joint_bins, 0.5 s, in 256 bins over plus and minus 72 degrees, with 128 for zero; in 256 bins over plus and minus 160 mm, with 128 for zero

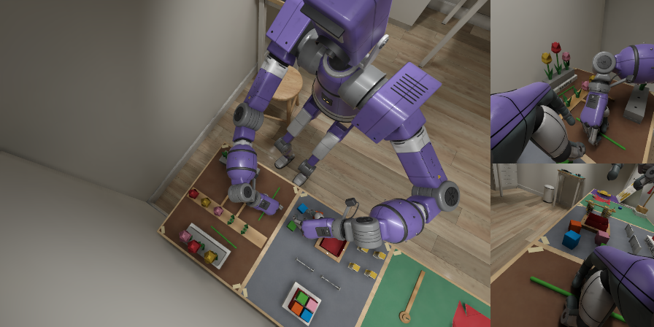R joints 76 -3 -58 54 79 -81 -57, 435 123 -1, -27 -6 -96, -24 97 0, 6, tips 18 32 106, 18 63 108, 6 43 74, -10 40 66. L joints 25 62 5 119 91 -65 11, 417 240 168, -18 -47 -87, -93 36 -1, 18, tips 15 -24 125, 15 -70 126, 6 -43 74, -10 -40 66. Torso joints 424. Base. Camera 601 190 998, -19 -26 -95, -74 67 -4

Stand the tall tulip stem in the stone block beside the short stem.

128 128 128 127 128 128 127 16 128 128 128 128 128 128 128 128 128 128 128 128 128 128 128 128 128 128 128 48 128 128 128 128 128 128 128 128 128 128 128 128 128 128 128 128
